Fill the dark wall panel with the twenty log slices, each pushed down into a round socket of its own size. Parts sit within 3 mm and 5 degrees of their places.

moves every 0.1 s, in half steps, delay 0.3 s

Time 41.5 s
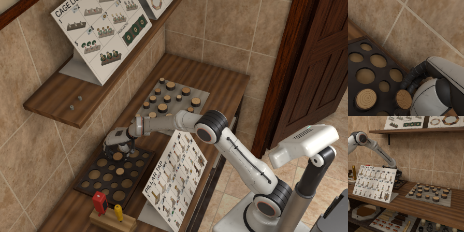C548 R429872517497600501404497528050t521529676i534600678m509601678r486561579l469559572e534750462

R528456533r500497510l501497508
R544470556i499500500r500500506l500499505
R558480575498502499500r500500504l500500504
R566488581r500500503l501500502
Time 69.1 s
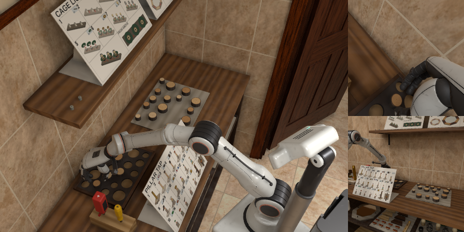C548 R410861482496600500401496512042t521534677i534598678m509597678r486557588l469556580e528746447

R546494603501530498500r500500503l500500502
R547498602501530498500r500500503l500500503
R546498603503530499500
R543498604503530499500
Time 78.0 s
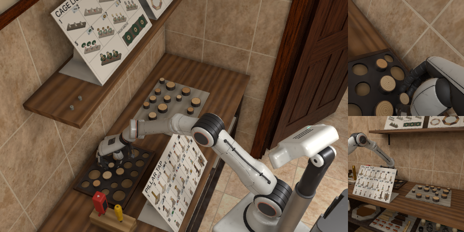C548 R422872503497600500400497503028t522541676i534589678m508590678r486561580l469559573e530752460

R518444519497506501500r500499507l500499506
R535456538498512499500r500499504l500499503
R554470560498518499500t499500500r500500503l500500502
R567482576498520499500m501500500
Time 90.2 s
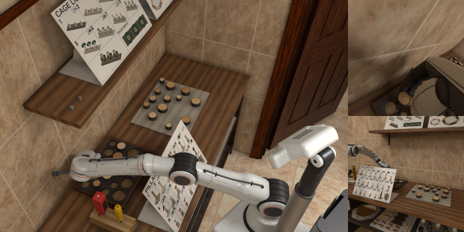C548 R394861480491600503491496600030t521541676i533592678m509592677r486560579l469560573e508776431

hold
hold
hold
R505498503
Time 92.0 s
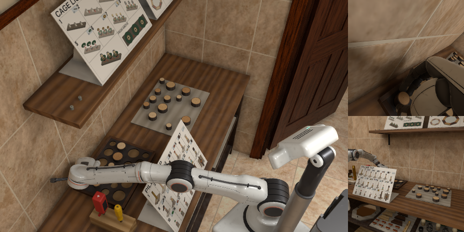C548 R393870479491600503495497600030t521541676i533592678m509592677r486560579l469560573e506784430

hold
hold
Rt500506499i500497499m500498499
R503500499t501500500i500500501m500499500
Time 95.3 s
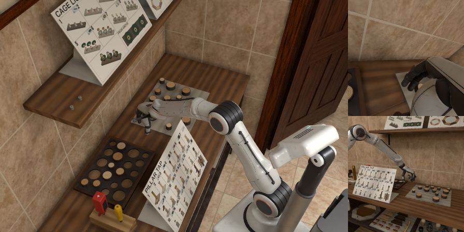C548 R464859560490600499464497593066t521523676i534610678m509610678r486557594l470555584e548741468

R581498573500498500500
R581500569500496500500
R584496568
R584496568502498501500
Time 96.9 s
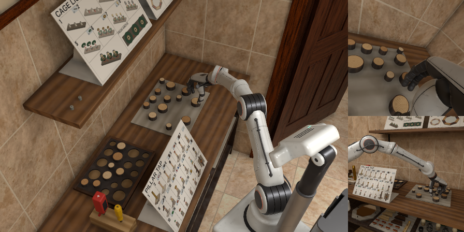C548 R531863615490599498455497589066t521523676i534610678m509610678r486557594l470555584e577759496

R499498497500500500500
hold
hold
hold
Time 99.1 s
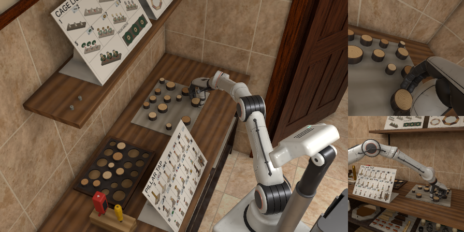C548 R532871616490599499455496589054t521527676i534602678m509603678r486557594l470555584e577764498

R463448475500504500500r500500496l501501497
R439462459499506497500r500501496l500501497
R420474446499508497500t501512498r500501496l500501497
R411484438498508499500
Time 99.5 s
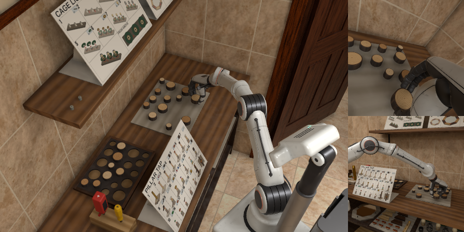C548 R530862615490599499456496590051t521530676i533602678m509602678r486557588l470557579e576757494

R413490436500506500500r500501496l500501497
R414494435501506498500
R413496432499506497500r499501497l500501497
R415496433498506499500
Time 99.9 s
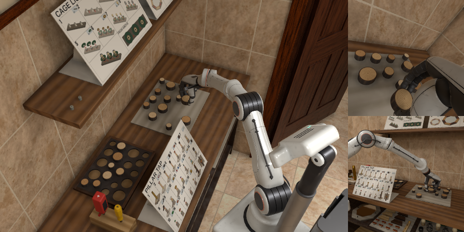C548 R515857605490599500461496592051t521530676i533602678m509602678r486558584l470558576e569750488

R418496435500506500500t500512498r499502498
R420496432500506500500
R420496429500506500500
R420496429498506499500
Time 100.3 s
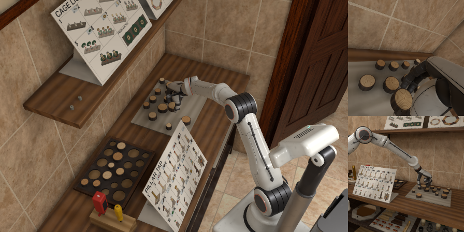C548 R494857589490600501466496594051t521530676i533602678m509602678r486559581l469559573e559744478

R420496429498506499500
R421496428500506500500
R422498426500506500500
R425498425500506500500
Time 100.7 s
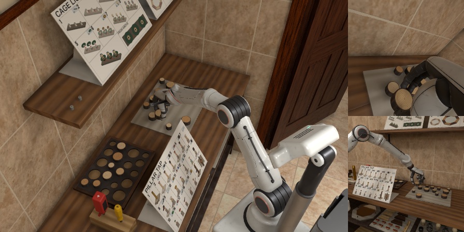C548 R478856576490600501469496595051t521530676i533602678m509602678r485560580l469559572e553743473

R423500424500506500500
R426500424500506500500
R427498422499506502500
R428498420499508502500
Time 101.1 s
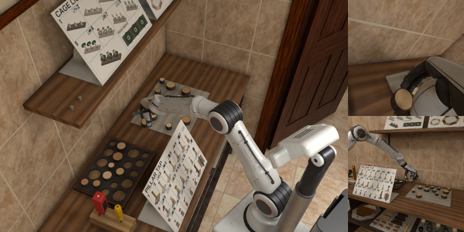C548 R461856560490600501474496596051t521530676i533602678m509602678r485560580l469559572e545742465

R430498422498508499500
R428500420498508499500
R431500420500510500500
R432500418500512500500
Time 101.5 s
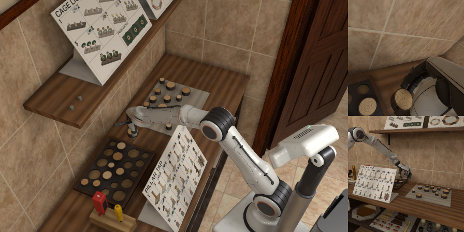C548 R442856541490599502481496598051t521530676i533602678m509602678r485560580l469559572e534745456

R432500418500512500500
R434500419500512500500
R433500417499512502500
R434502415499514502500
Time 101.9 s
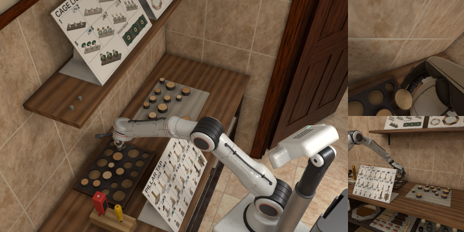C548 R428856526491600503488496599051t521530676i533602678m509602678r485560580l469559572e528749450

R436506419498516499500
R442512425498516499500
R452520434500514500500
R468526454499510502500
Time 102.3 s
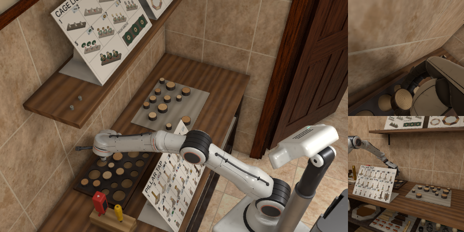C548 R413857508491599504498496600051t521530676i533602678m509602678r485560580l469559572e518759442

R483528474499508502500
R494516491
R499504497
hold
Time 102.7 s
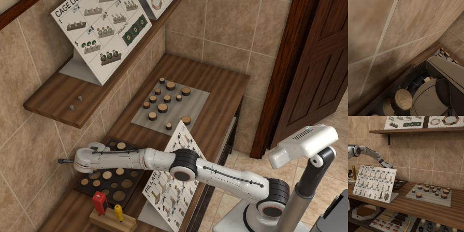C548 R402861493492600505509496599051t521530676i533602678m509602678r485560580l469559572e509776436

hold
hold
hold
R503496502
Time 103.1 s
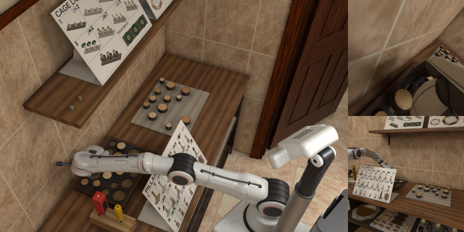C548 R401864492491600504511497599051t521530676i533602678m509602678r485560580l469559572e508780436

R505496503
R505498503
hold
hold
hold
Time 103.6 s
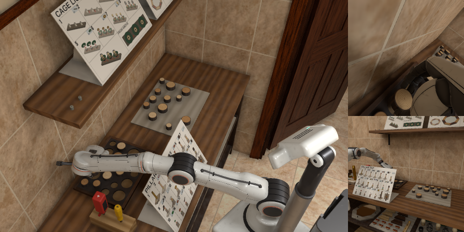C548 R401864493491600504511497599051t521530676i533602678m509602678r485560580l469559572e508779436

R504508501
R504518501
R502522501
R502516501
R503514499
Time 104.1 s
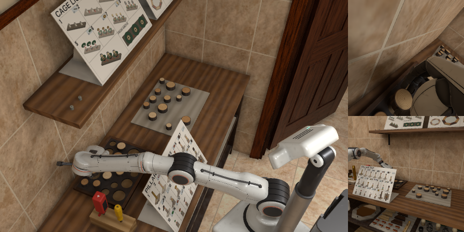C548 R402866493491600504511497599051t521530676i533602678m509602678r485560580l469559572e508780436

R503512499
R503512499
R504510501
R504506501
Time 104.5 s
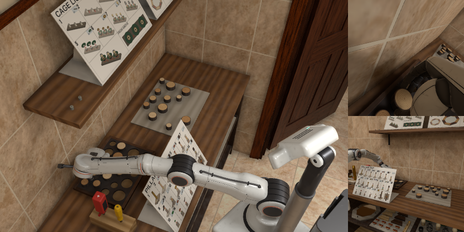C548 R401870493491600504511497599051t521530676i533602678m509602678r485560580l469559572e507782436

hold
hold
Rt500506500i500498500m500497499
R503500499t501500500i500500501m500499500
R503498499t500499500i500501500m500501500
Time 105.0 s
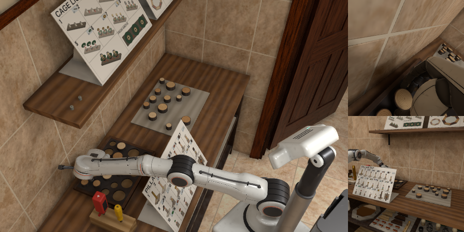C548 R401871493491600504511497599051t521529676i533602678m509602678r485560580l469559572e507784436

Rt500499500i500502500m500502500
R506496499t500498500i500502499m500503500
R506490499i500503500
R503468499
R503446502500496500500i500502500m500502500r500500504l501498503
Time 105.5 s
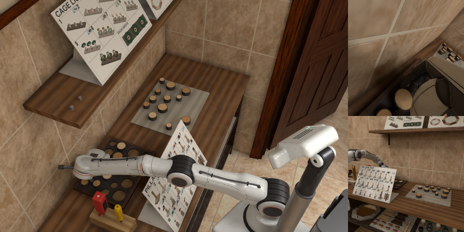C548 R401872493491600504511497599055t521527677i534603678m509604678r485560580l469559572e507784436

R513440516501488498500r500498505l501497505
R529448532501480498500r501496507l500497508
R545456554498472499500r501498508
R559458571498466499500r500499506l500500504
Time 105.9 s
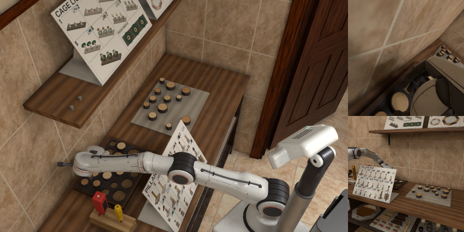C548 R402863494492600504507496600059t521526677i534606678m509607678r486559583l469557575e509775437

R570466583500464500500r499501505l501500502
R571472584500466500500r500500503l501500502
R573478585501468498500r500500503l501500502
R574480588501472498500l501500502
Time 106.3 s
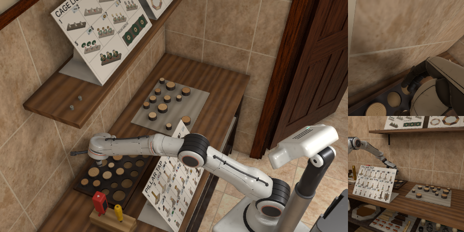C548 R412855506492600502486497599060t521526677i534606678m509607678r486557591l469556581e517759441

R576484585500476500500
R577486586500478500500
R578488584501480498500
R581490581501482498500
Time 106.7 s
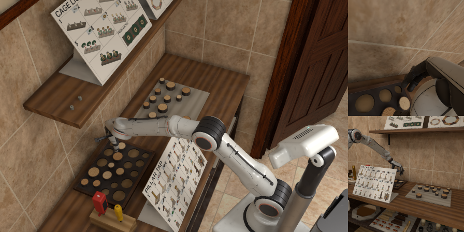C548 R427851525493600501463496593060t521526677i534606678m509607678r486557594l470556584e530745450

R583494577500484500500
R584496576500486500500
R586500572501488498500
R589500569501488498500
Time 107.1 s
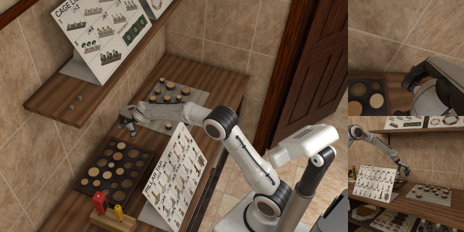C548 R446849545494600501448496585060t521526677i534606678m509607678r486557594l470556584e543739460

R592502564500490500500
R594504561500492500500
R595508556501492498500
R598512551501492498500
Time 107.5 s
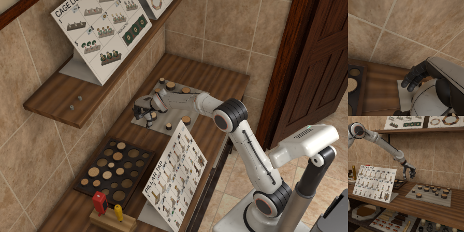C548 R465850560495600501441496580060t521526677i534606678m509607678r486557594l470556584e552738466

R601514546501492498500
R601516539501492498500
R603520533501492498500
R603522530503492499500
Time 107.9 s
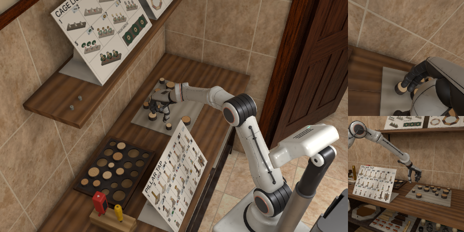C548 R484852571496600501437496577060t521526677i534606678m509607678r486557594l470556584e558737471

R594528522500492500500
R581534516500494500500
R558536507501494498500
R534532503
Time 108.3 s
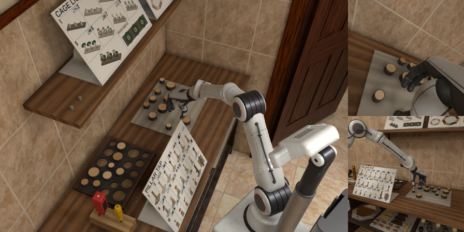C548 R506857578497600502432496573060t521526677i534606678m509607678r486557594l470556584e567737475

R514518500
hold
R501498498
hold
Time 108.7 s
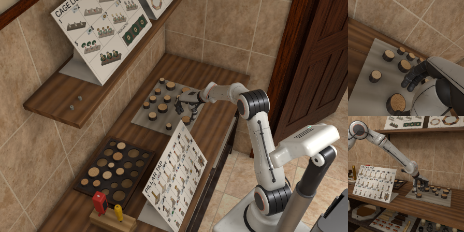C548 R517865580497600502429496571060t521526677i534606678m509607678r486557594l470556584e572740480

hold
hold
R501498496
R499498494
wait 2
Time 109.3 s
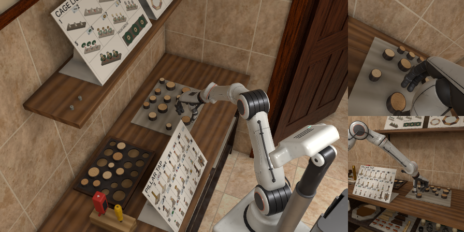C548 R517865580498600502430497571060t521526677i534606678m509607678r486557594l470556584e572740480

hold
R501522498t500505500i500496500m500494500
R501540498
R499534497t500505500i500496500m500494500
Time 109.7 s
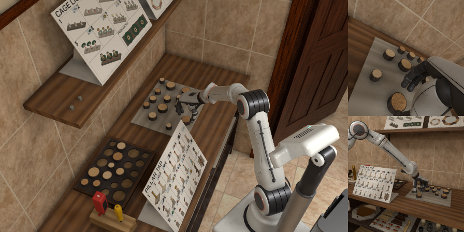C548 R517865580498600502430497571060t521526677i534606678m509607678r486557594l470556584e572740480

R500512500t500504500i500496500m500494500
Rt500504500i500496500m500494500
Rt500499500i500496500m500499499
Ri500496500
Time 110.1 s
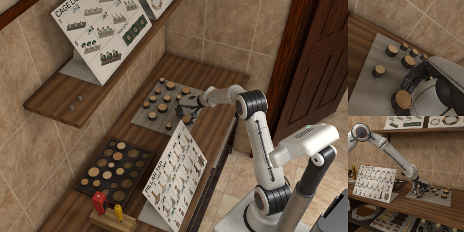C548 R517871580498600502430497571050t521531677i533602678m509601678r486557594l470556584e571743482

Rt500504499i500499500m500497499r500500499
R501494498t501511498i500499499m499494499r500501497l500500498
R501474498t501515498i499497499m499492499r500500496l500500496
R497450498t501514498i499495499r500500496l501501496
R482440495m500492498r500500496l501501496
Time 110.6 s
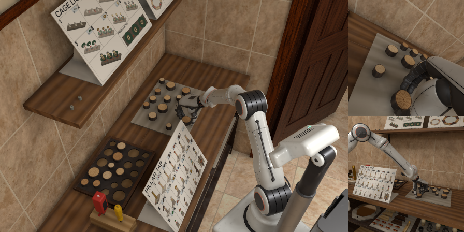C548 R517871580498600502430497571048t521530677i534598678m509599678r486557594l470556584e571743482

R462446492500502500500r500500496l501501497
R434456487498506499500t500512498m500492497r500500496l500501497
R411462481498506499500r500501496l500501497
R399470475500506500500
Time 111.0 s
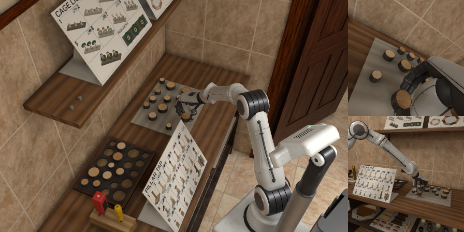C548 R515863580497600503430496571045t522532677i533599678m508599679r486557589l470557580e572739479

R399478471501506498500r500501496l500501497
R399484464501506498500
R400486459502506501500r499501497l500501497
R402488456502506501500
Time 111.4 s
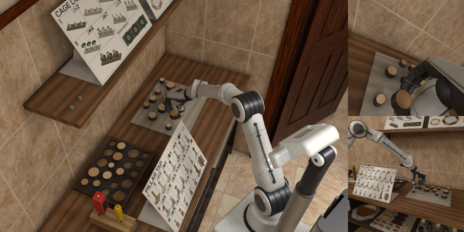C548 R495854576498600502433497574045t522532677i533598678m509598678r486558584l470558576e562738474

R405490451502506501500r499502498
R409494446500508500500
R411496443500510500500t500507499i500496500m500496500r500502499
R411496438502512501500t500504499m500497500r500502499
